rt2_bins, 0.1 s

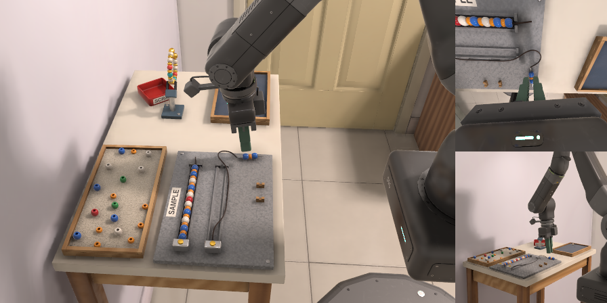R 459 -131 46, -12 -2 -99, 13 -99 0, 9. Base. Camera 443 575 637, 6 -75 -66, -100 -7 0

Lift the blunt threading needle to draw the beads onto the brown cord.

0 127 128 128 128 123 128 233 128 128 128
